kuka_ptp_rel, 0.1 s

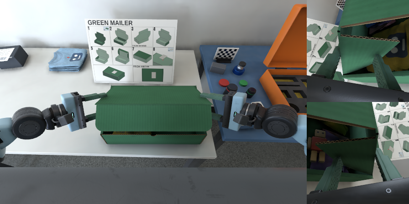R joints 53 69 -63 123 76 -12 -83, 449 -178 943, 53 76 -39, 52 7 85, 57. L joints 48 68 -58 122 83 -11 -90, 448 174 943, 53 -77 -35, -53 2 -85, 56. Torso joints 468. Base. Head 0 54. Camera 146 0 1377, 58 0 -81, 0 -100 0

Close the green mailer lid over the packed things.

R: PTP_REL {A1 1.89, A2 0.08, A3 -0.48, A4 -0.04, A5 1.66, A6 -3.00, A7 -2.33}
R: GRIP(56.9)
L: PTP_REL {A1 -0.43, A2 1.40, A3 0.41, A4 0.56, A5 4.56, A6 0.33, A7 -4.10}
L: GRIP(54.5)
